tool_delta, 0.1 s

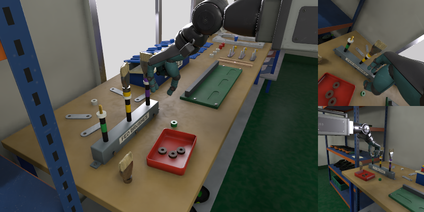R 8 295 562, 0 100 1, -87 0 49, 32, tips 15 24 122, 24 71 123, 7 71 123, -9 32 79, -18 32 71. Camera 480, 0 53 85, 100 0 0

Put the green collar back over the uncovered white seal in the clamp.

R460494537500500500501t500500500i500500500m500500500r500500499l500500500
